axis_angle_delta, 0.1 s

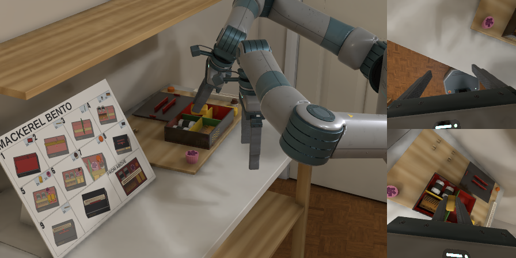R 625 -252 109, 34 -33 -88, -13 -94 30, 27. L 516 84 124, 0 0 -100, 0 -100 0, 128. Base. Camera 755 1481 880, -6 -90 -44, -100 7 0

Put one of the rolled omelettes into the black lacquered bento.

right position: -4.9 -4.1 0.0; rotation: -0.49 0.11 -0.87 17.3; gripper: 2.4
left position: 0.0 0.0 0.0; rotation: -0.08 -1.00 0.03 0.1
base: 0.0 0.0 0.0
